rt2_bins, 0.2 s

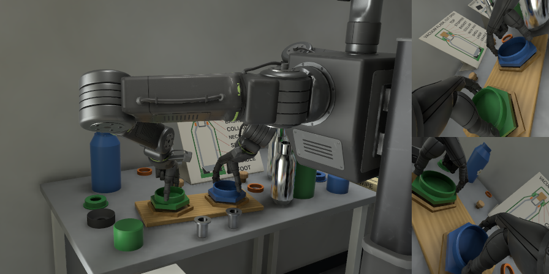R 404 32 66, 0 -1 -100, 100 7 0, 75, tips 12 -6 104, 20 82 105, 5 82 105, -8 36 47, -18 35 42. L 454 193 67, 0 0 -100, -67 74 0, 75, tips 13 5 104, 20 -82 105, 5 -83 105, -8 -34 48, -18 -34 44. Base. Camera -421 787 501, 75 -61 -26, -62 -78 3

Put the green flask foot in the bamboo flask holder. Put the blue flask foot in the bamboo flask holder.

0 129 127 127 128 128 128 64 128 128 128 128 128 128 128 128 128 128 128 128 128 128 128 128 128 128 128 128 128 64 127 128 128 128 128 128 128 128 128 128 128 128 128 127 127 128 128 128
